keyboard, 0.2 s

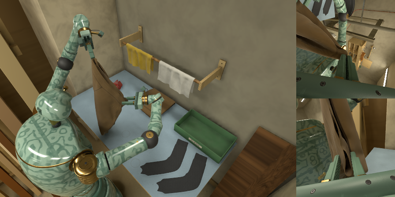R -172 801 789, -99 9 5, 5 0 100, 26. L -297 479 797, 33 53 -79, 19 -85 -49, 3. Base. Camera 1158, -2 70 71, 100 2 0

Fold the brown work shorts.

R> f1 x6 L> z3
